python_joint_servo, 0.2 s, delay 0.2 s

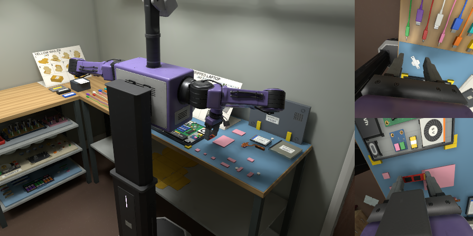R joints 89 59 62 135 -90 -73 16, 329 -151 60, 1 15 -99, 99 -12 0, 59. L joints 93 108 63 138 -83 -90 -36, 291 380 83, -1 1 -100, 99 -10 -1, 52. Torso joints 842. Base. Camera -841 -836 840, 70 55 -45, 62 -78 1
right.servo_j([1.551, 1.038, 1.089, 2.349, -1.572, -1.272, 0.272])
right.gripper.move(0.059)
left.servo_j([1.624, 1.880, 1.098, 2.409, -1.445, -1.564, -0.632])
left.gripper.move(0.052)
torso.move(0.842)
base.move(0.000, 0.000, 0.000)

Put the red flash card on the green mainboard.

right.servo_j([1.551, 0.364, 1.166, 1.988, -1.311, -1.508, 0.632])
right.gripper.move(0.049)
left.servo_j([1.617, 1.880, 1.098, 2.408, -1.452, -1.556, -0.635])
torso.move(0.843)
